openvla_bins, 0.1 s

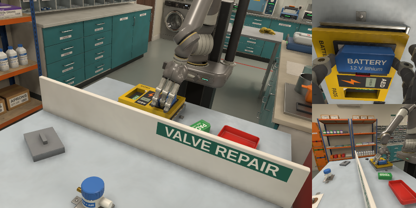R 58 -31 1127, -23 82 53, -43 40 -81, 105, tips 0 -65 176, 30 95 177, 0 63 178, -30 95 177. Base. Camera 1415, 11 -87 -48

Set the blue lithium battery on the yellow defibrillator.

129 124 126 128 128 128 180 128 128 128 128 128 128 128 128 128 128 128 128 128 128 128
